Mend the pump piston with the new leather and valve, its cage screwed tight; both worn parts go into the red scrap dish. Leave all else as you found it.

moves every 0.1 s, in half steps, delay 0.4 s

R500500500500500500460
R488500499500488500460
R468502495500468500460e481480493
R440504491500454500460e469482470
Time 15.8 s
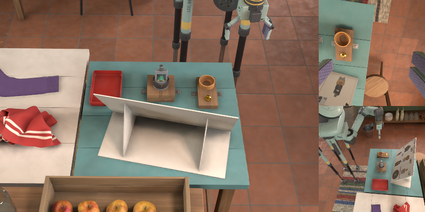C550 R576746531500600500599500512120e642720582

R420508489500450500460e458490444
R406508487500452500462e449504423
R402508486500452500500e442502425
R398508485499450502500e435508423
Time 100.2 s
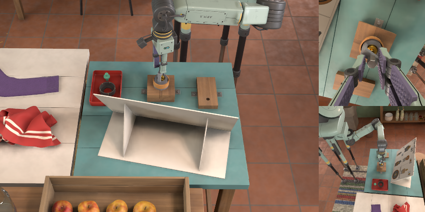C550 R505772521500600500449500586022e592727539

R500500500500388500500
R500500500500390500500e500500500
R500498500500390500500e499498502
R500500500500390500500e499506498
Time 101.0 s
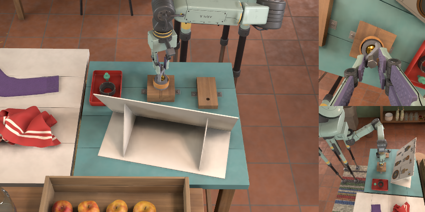C550 R505772521500600500422500438022e592727539

hold
R500500500
R500500500500500500486
hold
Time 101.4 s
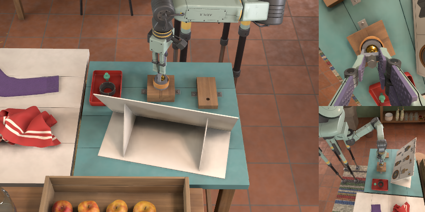C550 R505772521500600500461500408022e593724540

hold
hold
hold
hold
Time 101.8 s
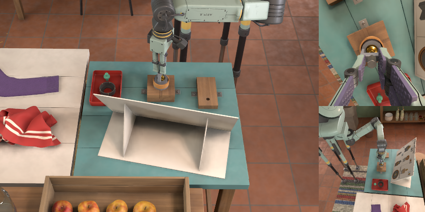C550 R505772521500600500461500408018e593724540

R500500500500508500500
R500500500500544500500
R500500500500582500500
R500500500500600500492
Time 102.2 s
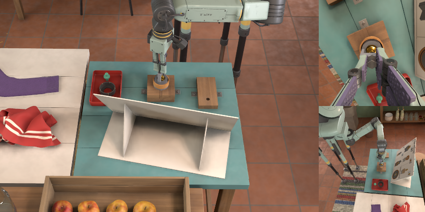C550 R505772521500600500461500408013e593724540

R500500500500606500500e495542480
R500500500500608500500
R500500500502606501500
R500500500502604501500
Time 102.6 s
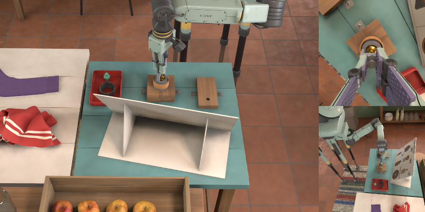C550 R505772521500600500423500437013e592728538

R500500500500606500500e499504498
R500500500500606500500
R500500500500606500500e500500500
R500500500500606500500e499498502
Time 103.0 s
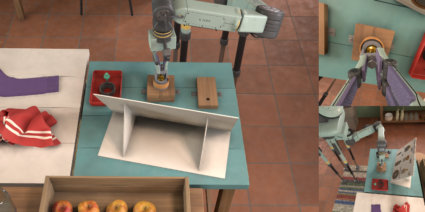C550 R505772521500600500400500499013e591736535

R500500500500606500500e500500500
R500500500500606500500e501494502
R500500500500606500500
R500500500500608500500e500500500
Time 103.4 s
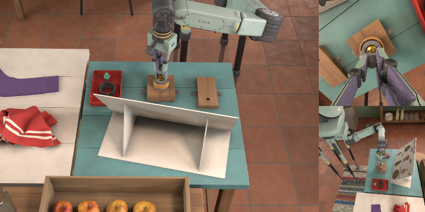C550 R505772521500600500435500576013e591736535

R500500500500608500500e502498501
R500500500500606500500e500500500
R500500500500606500500e501496502
R500500500500604500500
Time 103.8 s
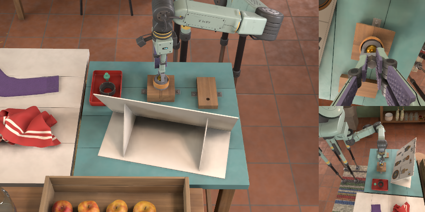C550 R505772521500600500507500600013e591736534

R500500500500606500500e502500501
R502500501500608500500e502498501
R502500501500606500500
R500500500500606500500e502500501
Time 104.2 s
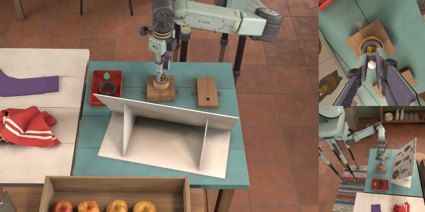C550 R505772521500600500574500567013e591736535

R500500500500604500500
R500500500500606500500e503494503
R500498500500600500500e503488505
R500498500500564500500
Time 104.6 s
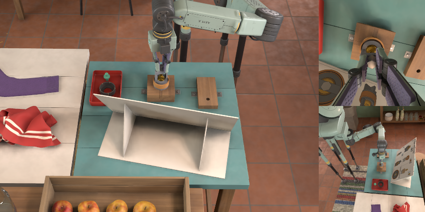C550 R505772521500600500600500496013e591736534

R500498500500524500500
hold
hold
hold
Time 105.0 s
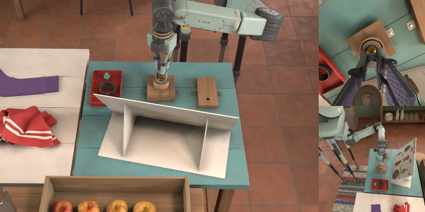C550 R505772521500600500577500436013e591735535

hold
hold
hold
R500496500
hold
hold
R502496501500500500514
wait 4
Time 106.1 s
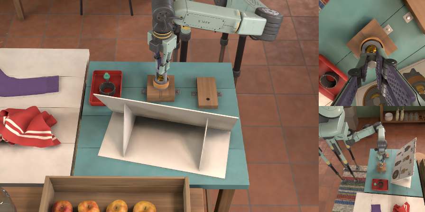C550 R505772521500600500576500435014e591735535

hold
R500502500500476500500
R498502499500436500500
R500500500500404500500
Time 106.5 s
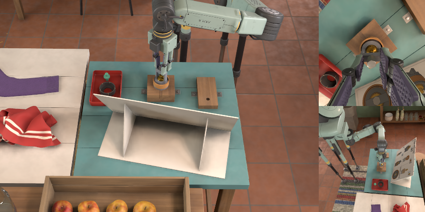C550 R505772521500600500576500435027e591735535

R500498500500394500500
R500498500500394500500
R500500500500392500500e504482509
R500500500500392500500e503490505
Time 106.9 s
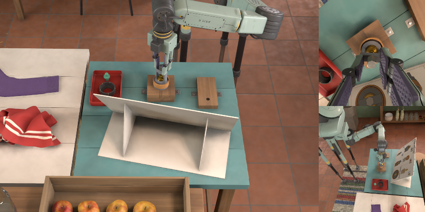C550 R505772521500600500595500470027e592732536

R500500500500392500500e501496502
R500500500500394500500e502498501
R500500500500392500500e502500501
R500500500500392500500e501504498
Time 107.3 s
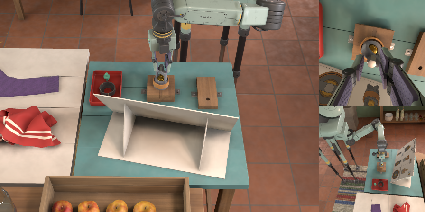C550 R505772521500600500593500537027e592727538

R500500500500392500500e501504498
R500500500500394500500e501504498
R500500500500390500500e501492504
R500500500500390500500e500500500
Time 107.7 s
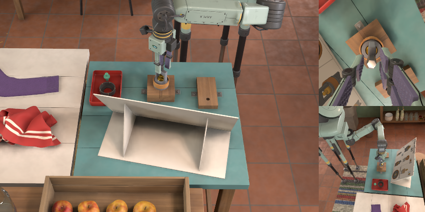C550 R505772521500600500531500595027e592727538

R500498500500390500500e499496502
R500500500500390500500e499506498
R500500500500392500500e500500500
R500500500500392500500e499506496
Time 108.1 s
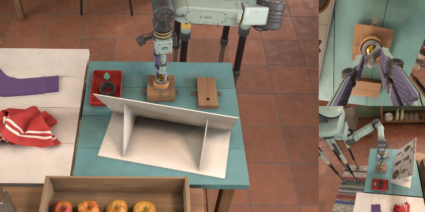C550 R505772521500600500464500593027e593727539

R500500500500392500500
R500502500500394500500e500500500
R500500500500392500500e499498502
R500500500500392500500e497508497
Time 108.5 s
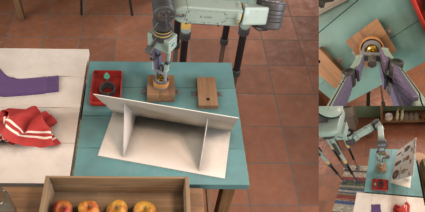C550 R505772521500600500408500539027e593727538

R500498500500390500500e500500500
R499502502500416500500
R500510500500456500500
R500514500500488500500
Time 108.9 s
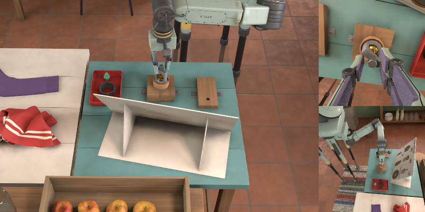C550 R505772521500600500411500454027e593727539

R500516500
R500512500
hold
hold
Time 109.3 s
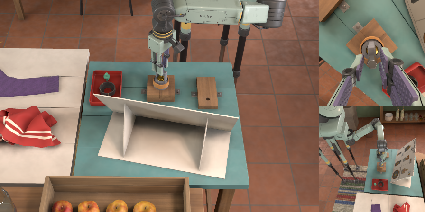C550 R505773521500600500435500424027e593726539

hold
R500500500500500500473
hold
hold
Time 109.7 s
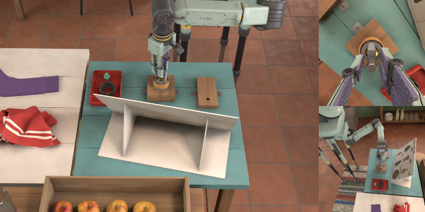C550 R505775521500600500435500424027e593727539

hold
hold
hold
hold
hold
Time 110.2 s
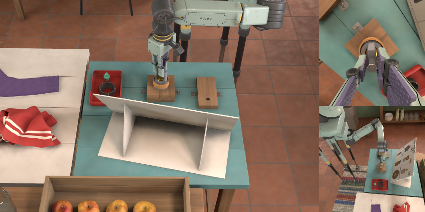C550 R505775521500600500435500424014e593727539

R500500500500524500500
R500500500502568499500
R500500500502598499500
R500500500501610498500
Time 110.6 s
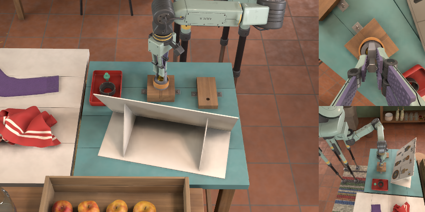C550 R505775521500600499435499424014e593727539

R502500501500610500500e494540484
R502500501500612500500
R500500500501610498500e495512494
R500500500501610498500e496498499
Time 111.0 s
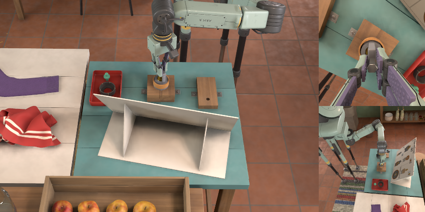C550 R505775521500600500403500476014e592732536

R500500500499610498500
R500500500498612499500e498500499
R500500500500612500500
R500500500500612500500e501490504
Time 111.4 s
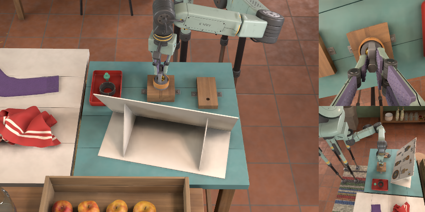C550 R505775521499600500415499553014e592737534

R500500500498612499500
R500500500498612499500e499506498
R500500500498612499500e501494502
R500500500498610499500
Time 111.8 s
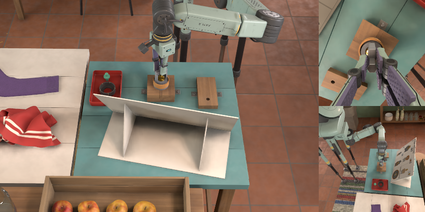C550 R505775521500600501480499598014e592738534

R500500500498610501500e503492503
R500500500500610500500e503492503
R500500500499612502500
R500500500499612502500e502500501
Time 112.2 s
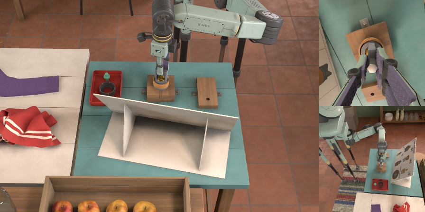C550 R505775521500600501549499587014e591738534

R500500500499602502500
R500500500499584502500
R500500500500562500500e501506498
R500500500500544500500e505486506
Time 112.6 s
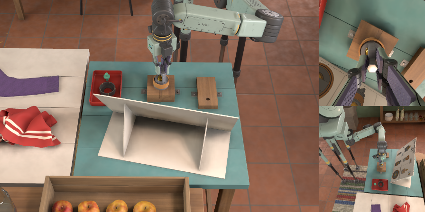C550 R505775521500600500597500526014e591737534

R500498500499534502500e506480508
R500498500499526502500
R500498500500522500500
R500500500500522500500
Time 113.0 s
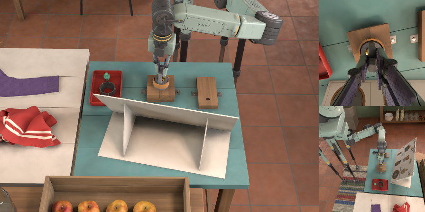C550 R505775521501600500596499471014e591737534

R500498500499522502500
R500498500501522502500
R500498500501520502500
R500500500500498500500
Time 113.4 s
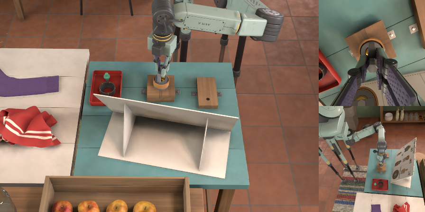C550 R505775521501600500588499453014e591737534

hold
hold
hold
hold
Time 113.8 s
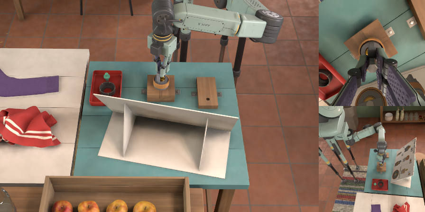C550 R505775521500600500582499443014e591737534

R500500500500498500540
R500500500500498500540
R500500500499498502540
R502498501501500502540
R500500500502500501540
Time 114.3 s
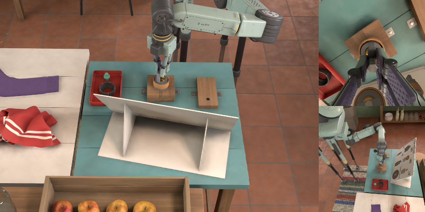C550 R505775521501600499584499446016e591737534

R500500500500500500540
R500500500500500500540
R500500500500500500540
R500500500500500500540
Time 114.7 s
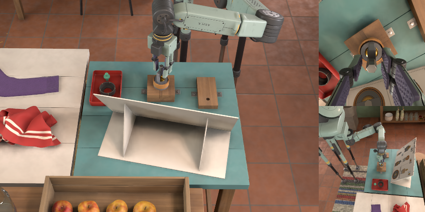C550 R505775521500600500584500446042e592737534

R500500500500500500540
R500500500500500500532
hold
hold
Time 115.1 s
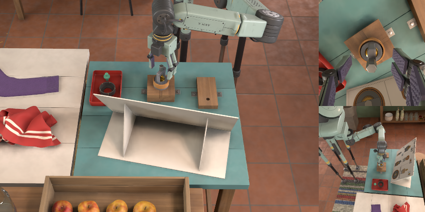C550 R505775521500600500584500446078e592737534

hold
hold
hold
R500496500
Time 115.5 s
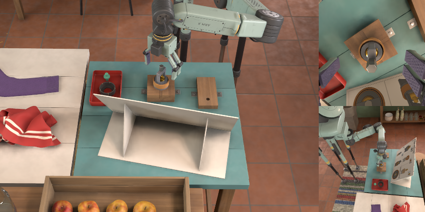C550 R505775521500600500584500446110e591737534

R500480500
R500458500
R501434502
R505414506
R510410515
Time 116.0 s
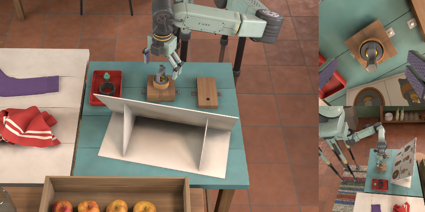C550 R505772521500600500584500446110e591737534

R516414525
R519430528502500501500
R518452524
R511476513
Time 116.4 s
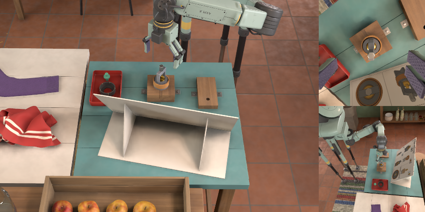C550 R506757523500600500584500446110e589729537

R503492505500500500500
R500500500
hold
hold
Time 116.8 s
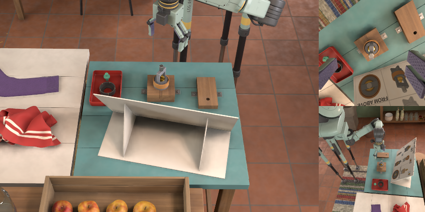C550 R510746527500600500584500446110e591724540

hold
hold
R500502500
hold
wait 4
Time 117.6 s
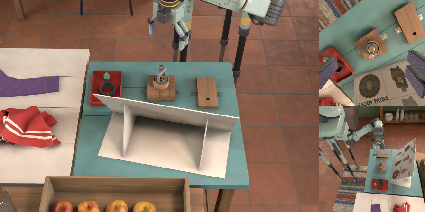C550 R510746528500600500584500446110e591724540

hold
hold
hold
hold
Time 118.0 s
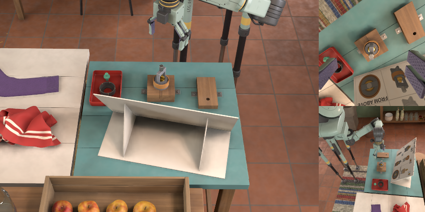C550 R510746527500600500584500446110e591724540

hold
hold
hold
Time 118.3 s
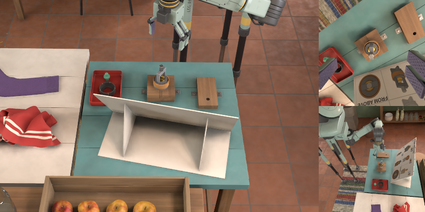C550 R510746527500600500584500446110e591724540

hold
hold
hold
hold
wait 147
done
